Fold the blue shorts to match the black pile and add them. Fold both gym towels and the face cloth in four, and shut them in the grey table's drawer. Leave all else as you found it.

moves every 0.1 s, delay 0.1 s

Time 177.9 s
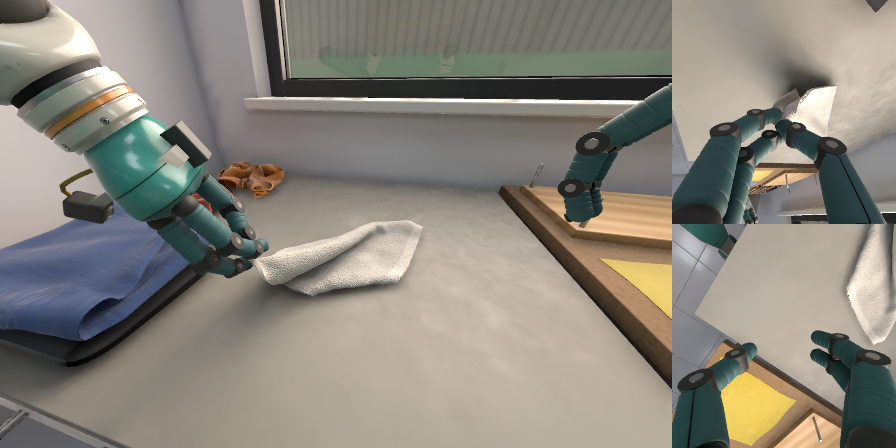C532 R557522280490599502453494588060t500461645i512538646m488538647e620480233 L476540297543588520482486597000t500499644i512490646m488503644e382458278 E514532

hold
hold
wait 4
L501501498499500502500
L502503495498499504500
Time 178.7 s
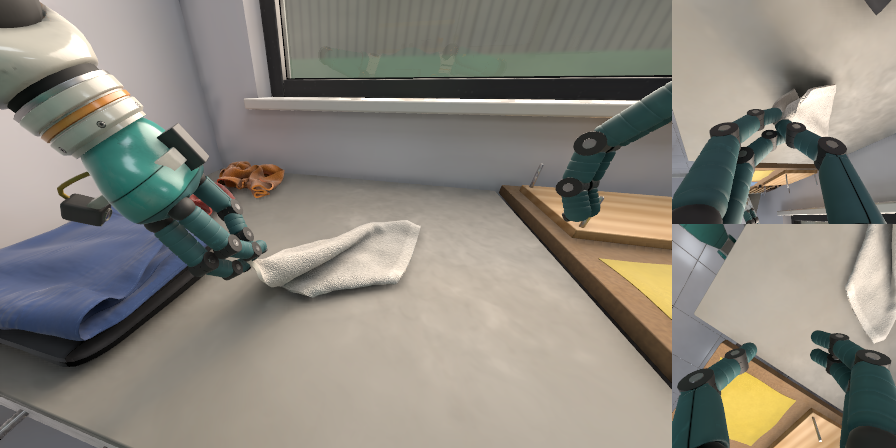C532 R557522281490599502453493588060t500461645i512538646m488538647e620480234 L476540297543588520482486597000t500499644i512490646m488503644e382459278 E514532

L503505491497498506500
L503508487495498508500
L504511483494497511500
L504515481494496512500e529507522
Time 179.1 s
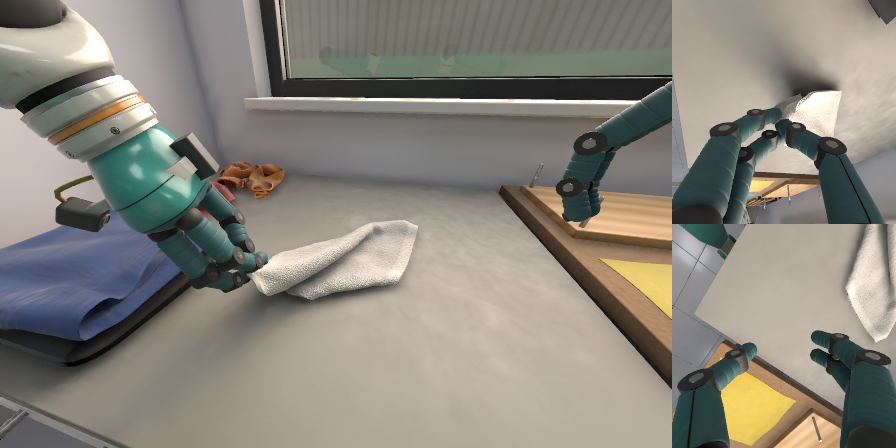C532 R557522281490599502453493588060t500461645i512538646m488538647e620480234 L477542293535592517481490598000t500499644i512490646m488503644e387460282 E514532

L504517481494495512500e530509521
L504517482496495511500e528512518
L503516484497496509500e524512513
L501515487498496507500e520512510
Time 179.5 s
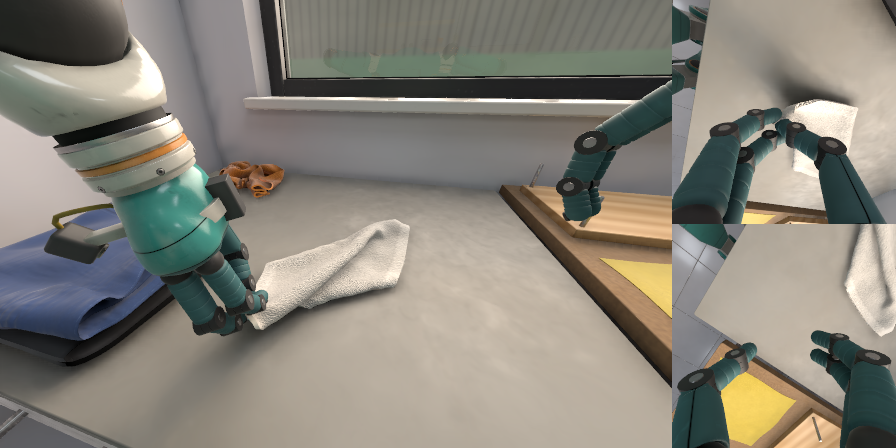C532 R557521281490599502453493588060t500461645i512538646m488538647e620480234 L478549285518598511476494597000t500499644i512490646m488503644e399464290 E514532

L501512491499497505500
L501509493499498503500
hold
L500501499
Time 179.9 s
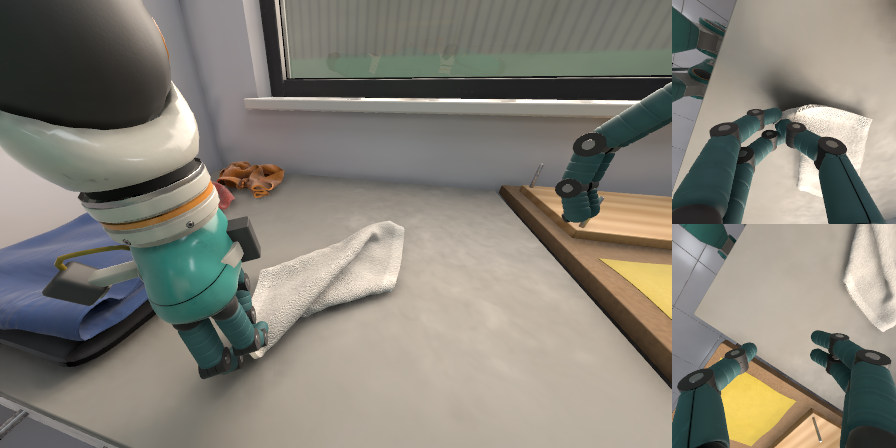C532 R557522281490599502453493588060t500461645i512538646m488538647e620480234 L478554281509599509472494596000t500499644i512490646m488503644e405469294 E514532

hold
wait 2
Rt500505500i500495500m500495500 Lt500479485i500520490m500514491
Lt500499495i500505496m500496498
Rt500505500m500495500 Lt500523501i500487500m500476502
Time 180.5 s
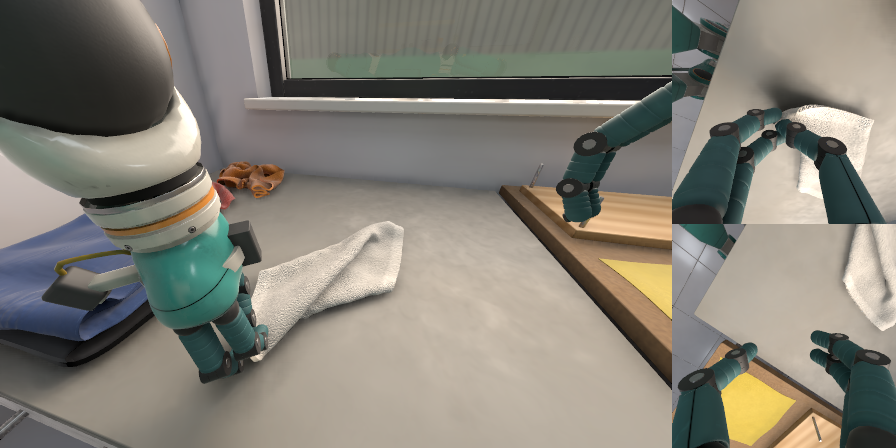C532 R557522281490599502453493588056t500463645i512536646m488536647e620480234 L478555280509599509472494596000t500499644i512490646m488503644e406469294 E514532

Rt500505500i500495500m500495500 Lt500529502i500480501m500469503
Rt500504499i500497500 Lt500532504i500477502m500471504
Rt500515497i500489499m500489498 Li500486501m500481502
Rt500504499i500497500m500496499 Lt500508500i500495500
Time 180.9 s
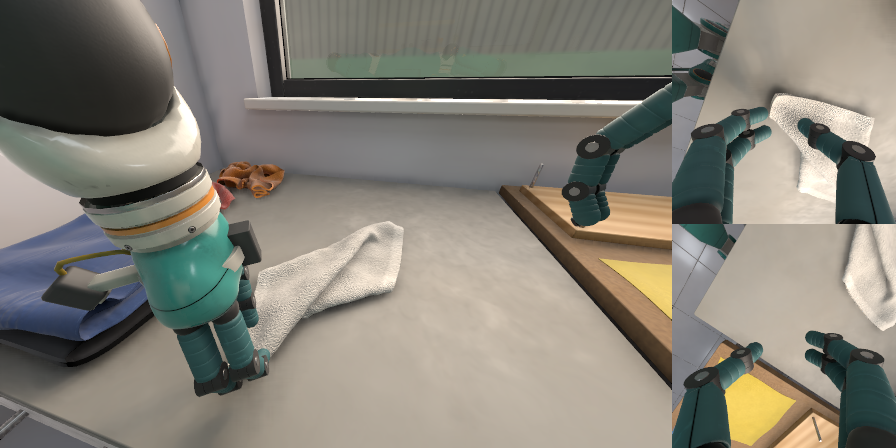C532 R557522281490599502453493588046t500468645i512531646m488531647e620480234 L478555280509599509472494596037t500528645i512472647m488476647e406469294 E514532

Rt500499501i500500501m500501500 Lt500501500
Ri500504501m500504501 Li500501500
hold
hold
Rt500499500
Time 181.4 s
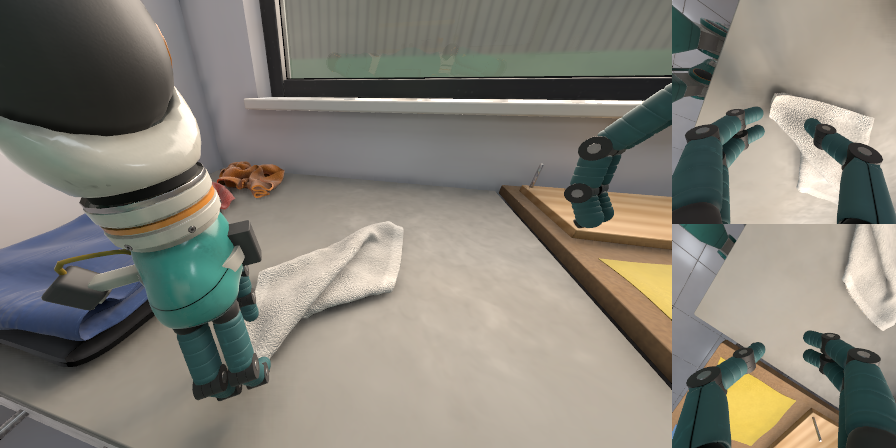C532 R557522281490599502453493588044t500469646i512530647m488530647e620480234 L478555280509599509472494596044t500531646i512470647m488470647e406469294 E514532

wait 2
R499500502 L500498500
R498500505 L500493499
R496500510 L500487499
R494500514 L499481500
R493501520 L499477501
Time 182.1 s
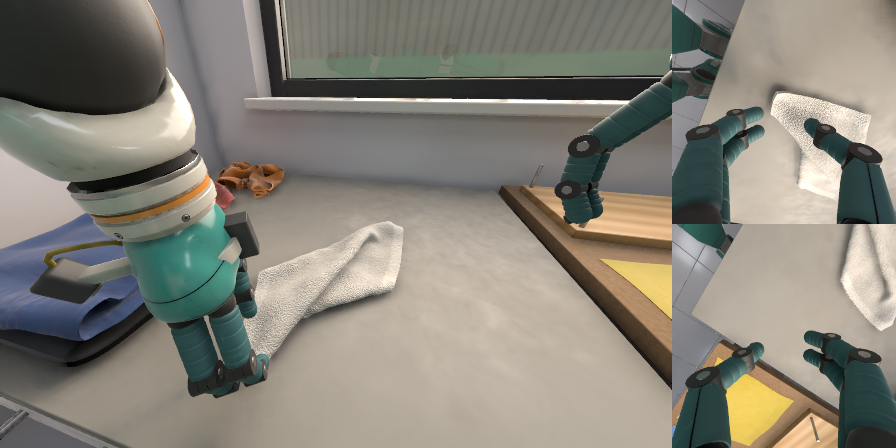C532 R556522283489599502453493588044t500469645i512530647m488530647e619481235 L478552280509599509472494596044t500531646i512470647m488470647e405467294 E514532

R491502526500500499500 L500475501e498480498
R490502530 L500475505499499501500
R490503530500501499500 L500477510498499501500
R491505530500502498500 L500480515498499502500
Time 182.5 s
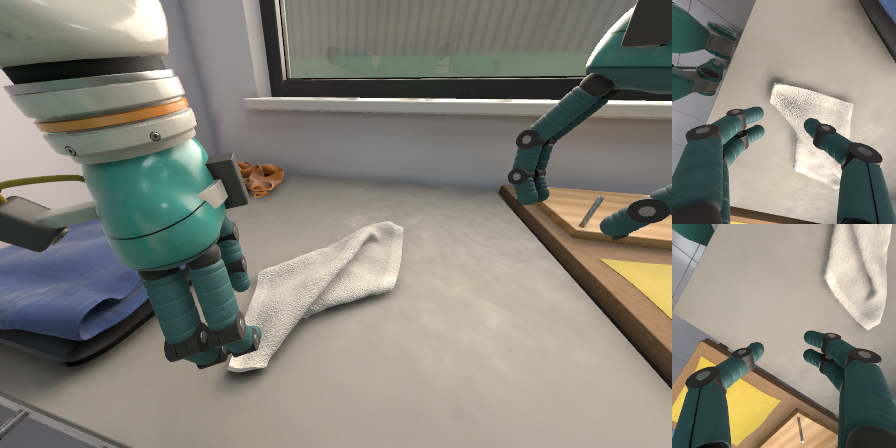C532 R552522293490600501453494588044t500469645i512530647m488530647e612481244 L478541281509599509471494596044t500531646i512470647m488470647e404459293 E514532

R491507531500503497500 L499482520498498503500
R491508531500503497500 L499484524497498503500
R492509531500504496500 L499486528496498503500
R493509528500504496500 L499490528496498503500
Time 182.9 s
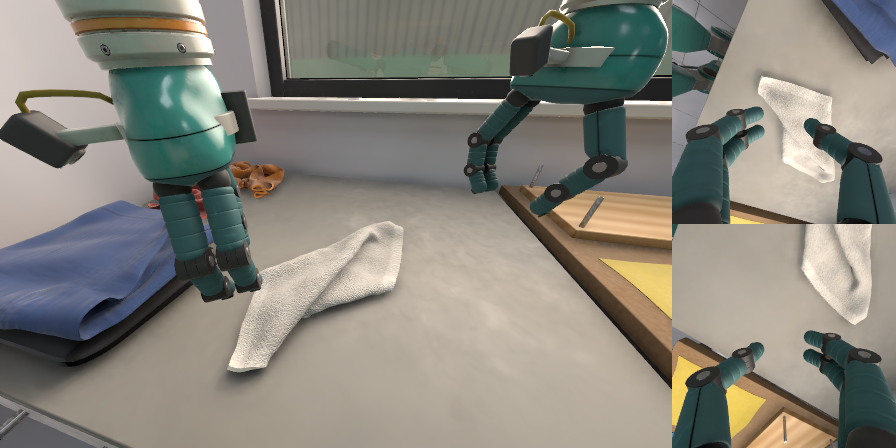C532 R548525307494600501456497590044t500469645i512530647m488530647e602481253 L478533289505600505469496595044t500531646i512470647m488470647e403454291 E514532

R494508523500503497500 L499493525497498503500
R496506518500503497500 L500496520498498503500
R498504513 L500498515499498502500e506497502
R499503508500501499500 L500500509499499501500
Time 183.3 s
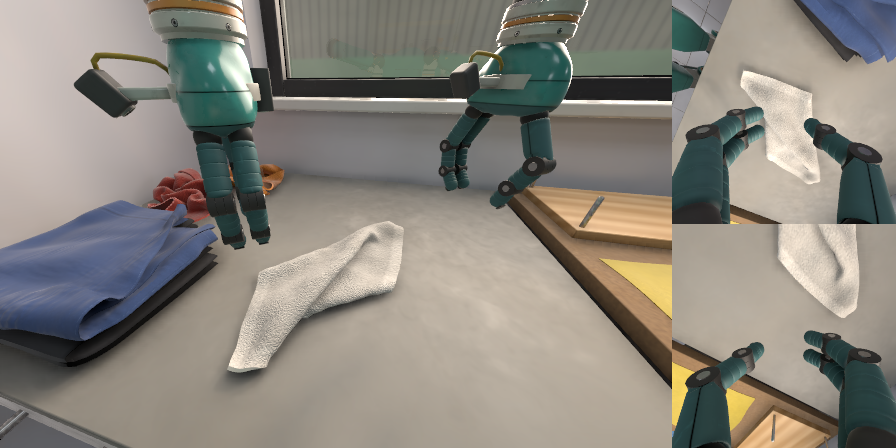C532 R546529317499600500461500592044t500469645i512530647m488530647e593480259 L477530300501600500467500594044t500531646i512470647m488470647e405452292 E514532

R499501504 L500500504
hold
R500500500
hold
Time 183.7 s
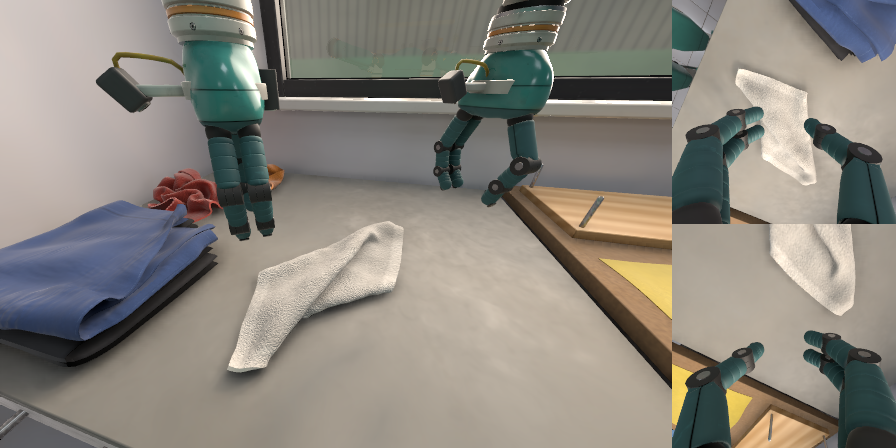C532 R546529319500600500461500592044t500469645i512530647m488530647e591480260 L477530302500600499466501594044t500531646i512470647m488470647e406452292 E514532

R500501500501499500500 L501501500501499500500
R499502502501498499500 L505502501501497499500
R498504504501495499500 L510504501501494498500
R496505507501492499500 L513505502502491497500
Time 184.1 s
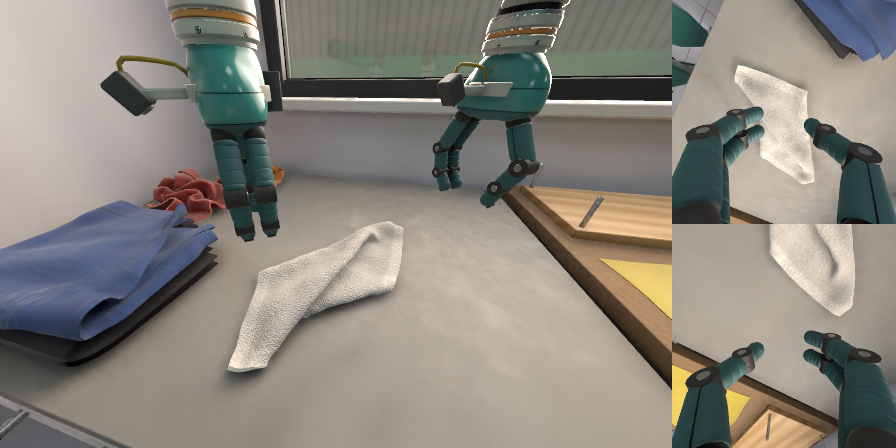C532 R545530320501600501459500591044t500469645i512530647m488530647e591480260 L479530303501600500463500593044t500531646i512470647m488470647e406452293 E514532

R495507508502490499500 L517507502503489496500
R494508509503488499500 L520508502503487495500
R495509510503487499500 L522509502504486495500
R495508511503486499500 L522509503504486495500
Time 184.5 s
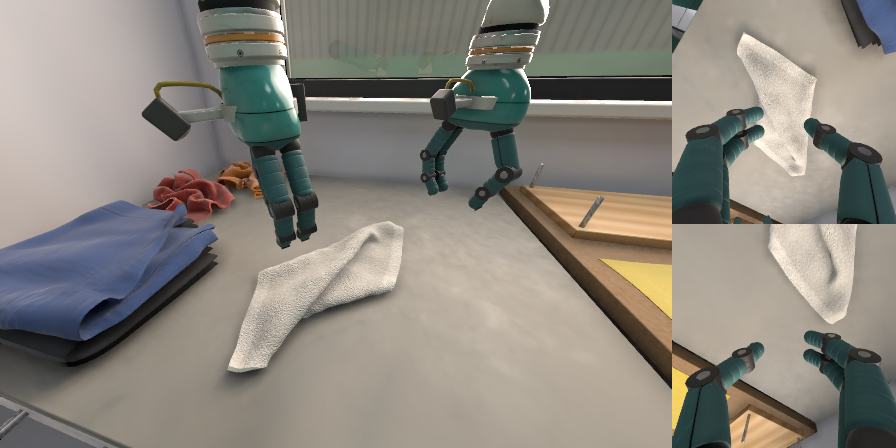C532 R543533323502600504445498584044t500469645i512530647m488530647e588481262 L487533303506600505447499585044t500531646i512470647m488470647e410455295 E514532

R494508511503486499500 L523509503504486495500
R494509510503487499500 L522508502504486495500
R494509510503487498500 L522508502504485494500e516506505
R495508510503487498500 L522509503504485494500e516506505
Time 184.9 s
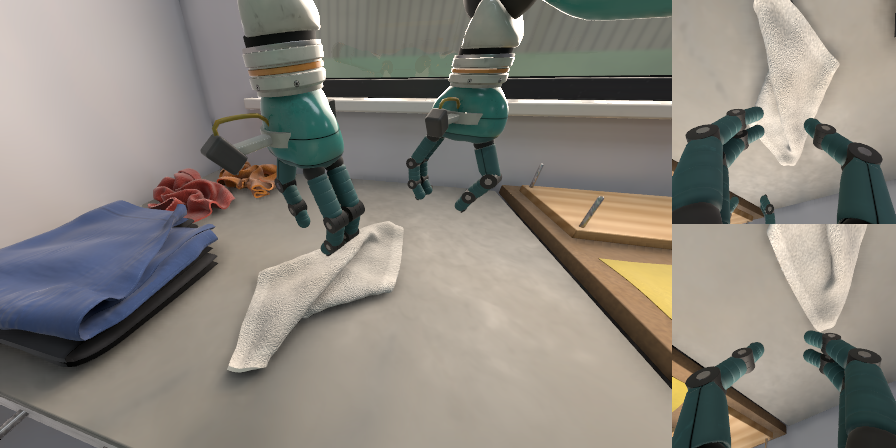C532 R541537328502600509429495571044t500469645i512530647m488530647e585482263 L496537305511599513430499572044t500531646i512470647m488470647e417458297 E514532

R495508510503486499500e495499503 L522509503504486495500
R495509510503486499500e494499502 L522508502503486495500
R494508510503487499500 L522508502503486495500
R494509510503487499500 L522509503504485494500e518517503
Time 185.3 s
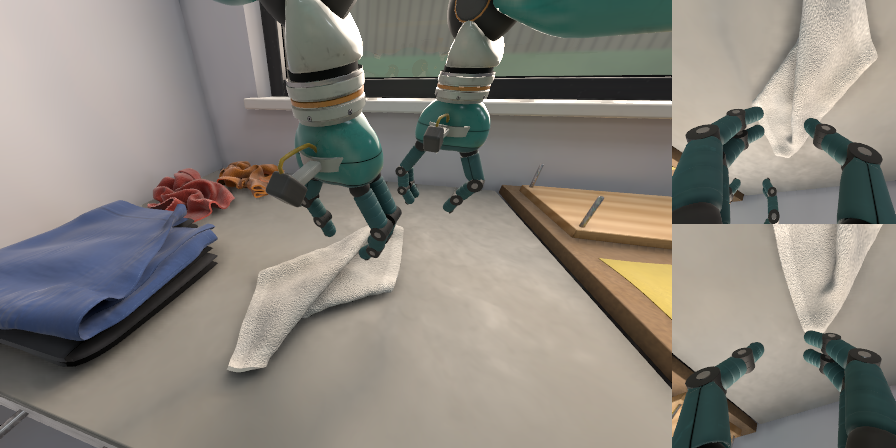C532 R538541332502599513416494554044t500469645i512530647m488530647e582482264 L506540306515597520417502555044t500531646i512470647m488470647e424461299 E514532

R495510510503487499500 L523509501504487495500e513542501
R495509509503488499500 L522508502504488495500e508571495
R495506509503489499500 L518507503504488496500e509578488
R495507508502490499500 L515508503503488496500e513567484
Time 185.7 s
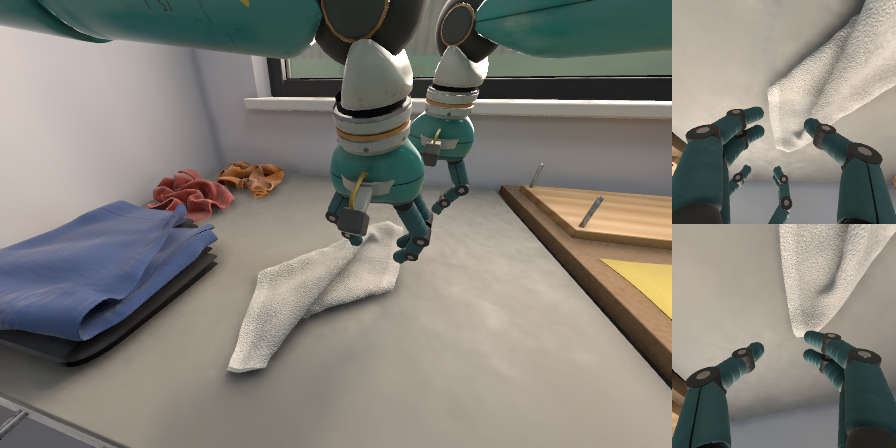C532 R536545337500598518408494538044t500469645i512530647m488530647e579483265 L516544307518594528408506538044t500531646i512470647m488470647e430479299 E514532

R496505507502491499500 L515506502503489496500e516551483
R498505505502492499500 L513505502503492497500e514536486
R498504504501495499500 L509504501502495498500e511523489
R499503502500498500500 L504502500501497499500e506511494
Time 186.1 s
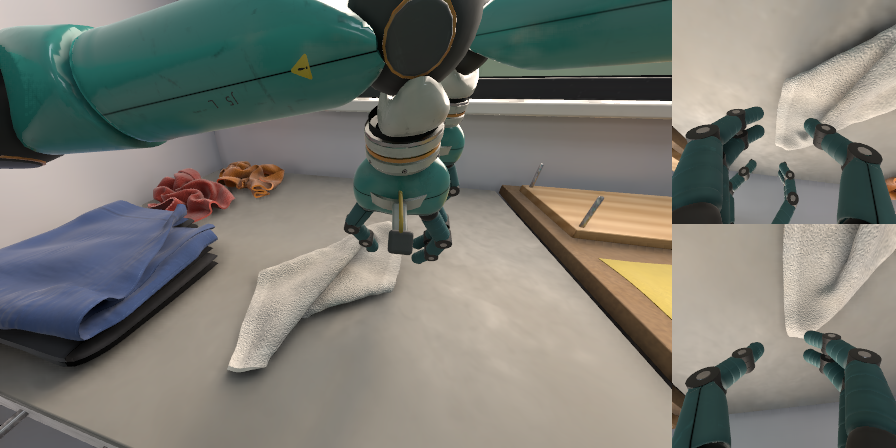C532 R534547339499598520403494525044t500469645i512530647m488530647e577484266 L522546308518592534404509525044t500531646i512470647m488470647e436502293 E514532

L501500500
hold
R500500500
L500500500500501500500
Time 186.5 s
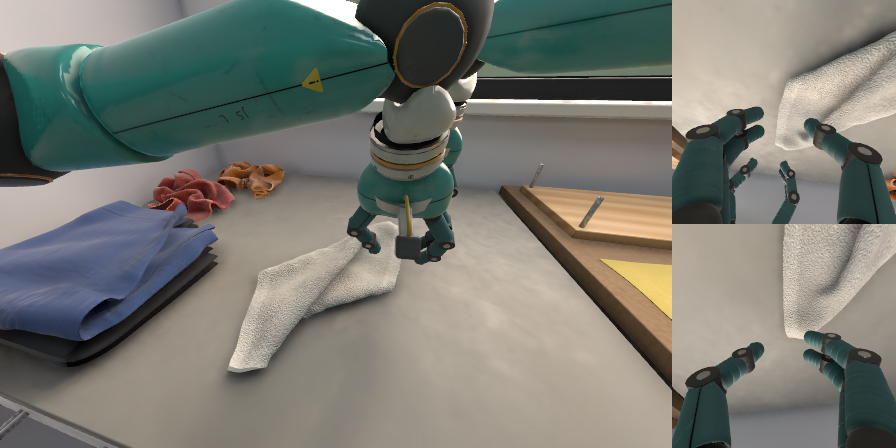C532 R534547340499598520403494524044t500469645i512530647m488530647e576485266 L522547308517592535403510523044t500531646i512470647m488470647e438505291 E514532

R500500500 L501501500501502500500
R499502500 L501502500501504500500
R499504500500499500500 L501504501502507499500
R499505501499499500500 L502506501502509498500
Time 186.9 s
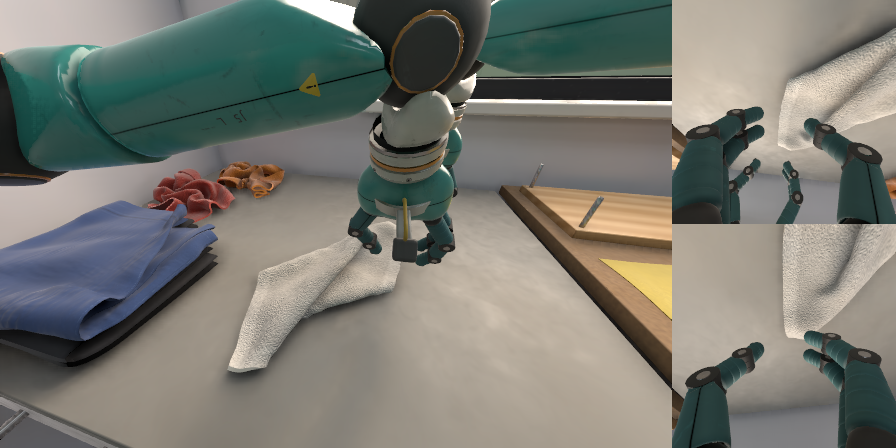C532 R534548340499598520403494524044t500469645i512530647m488530647e576485266 L523548308519592535404510528044t500531646i512470647m488470647e437505291 E514532

R498508501 L503509502503511498500
R498511501499500500500 L503512502503511499500
R499515500 L502516503502508499500
R499516500 L502517503501504499500
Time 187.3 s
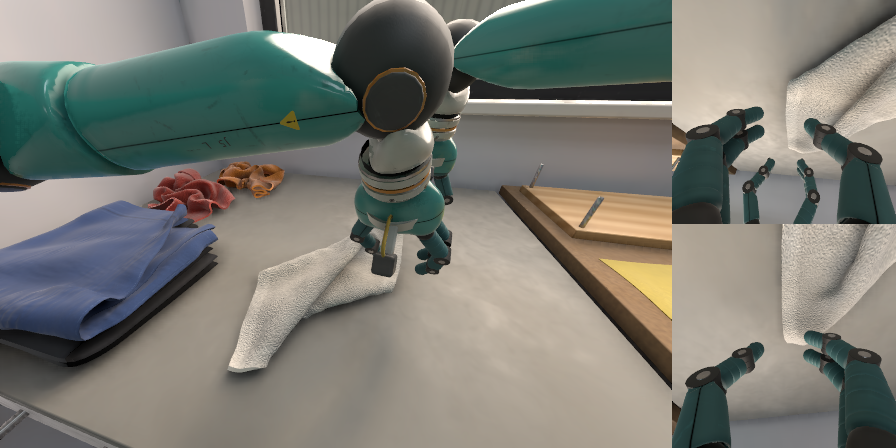C532 R533552340499598519403494524044t500469645i512530647m488530647e574486266 L524552309526590535410510542044t500531646i512470647m488470647e434506290 E514532

R499516500 L502516502501502500500
R499514500 L501512501
R500510500 L500509501
R500507500 L500506500
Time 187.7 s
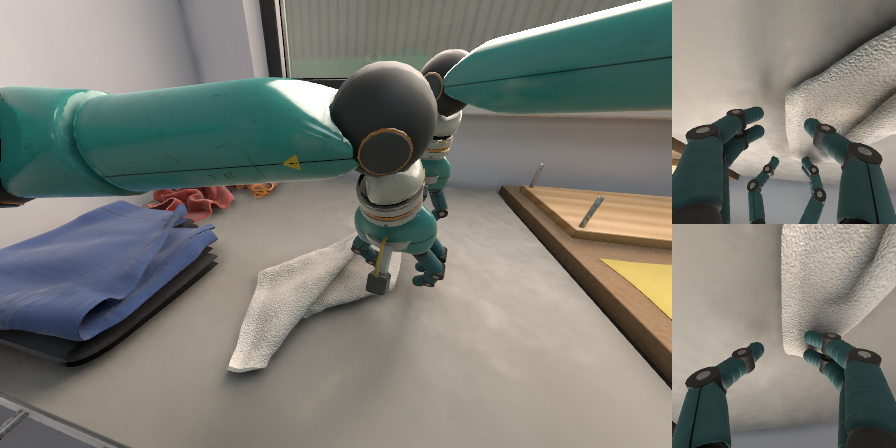C532 R533558340499598518403494524044t500469645i512530647m488530647e572490266 L525558310528589536411510545044t500531646i512470647m488470647e433509289 E514532

L500503500
hold
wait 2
R500501501 L501501501
R500503501 L501502501
